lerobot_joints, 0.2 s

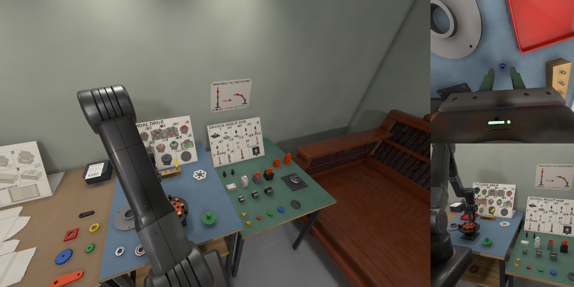R joints -17 50 92 0 38 118, 541 76 36, 0 0 -100, 98 -20 0, 36. Torso joints 482. Base. Camera -86 -29 740, 77 -27 -58, -33 -94 0
{"j1.pos": -16.6, "j2.pos": 50.4, "j3.pos": 91.7, "j4.pos": 0.2, "j5.pos": 37.9, "j6.pos": 118.1, "grip.pos": 32, "t1.pos": 481.8, "forward.pos": 0.0, "left.pos": 0.0, "turn_left.pos": 0.0}

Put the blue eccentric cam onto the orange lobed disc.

{"j1.pos": -16.5, "j2.pos": 52.0, "j3.pos": 91.6, "j4.pos": 0.3, "j5.pos": 36.3, "j6.pos": 118.0, "grip.pos": 32, "t1.pos": 481.8, "forward.pos": 0.0, "left.pos": -0.1, "turn_left.pos": 0.0}
